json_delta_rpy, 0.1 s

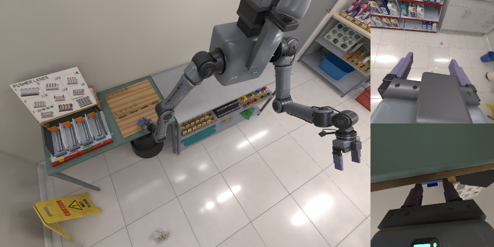R -150 -635 878, -81 -46 -37, 49 -87 -1, 51. L 675 220 1365, 78 0 -62, 0 -100 0, 94. Base. Camera 615 -577 2075, -46 20 -87, 34 94 4

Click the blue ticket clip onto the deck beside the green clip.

{"right": {"position": {"x": 2.2, "y": -0.5, "z": 11.0}, "grip": 0.43}}
